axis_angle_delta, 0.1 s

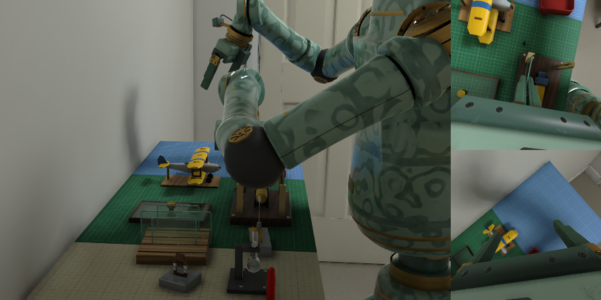R 452 -427 235, 41 -20 -89, -44 -90 -1, 110. L 370 -103 85, 0 -42 -91, -100 2 0, 2. Base. Camera 324 1059 429, 7 -97 -25, -100 -7 1

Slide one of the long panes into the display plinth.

left position: -0.1 0.0 -0.5; gripper: 0.0
base: 0.0 0.0 0.0
